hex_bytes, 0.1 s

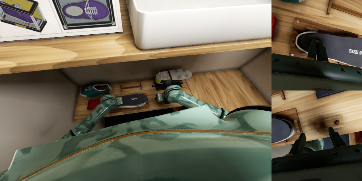R 182 603 262, -4 95 30, 99 0 14, 64. L -140 645 257, 2 91 41, 99 -8 14, 5. Base. Camera 716, 0 88 47, 100 0 0

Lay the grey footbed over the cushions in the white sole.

8008008008008008006B77E97E181380D771819FF8800800800
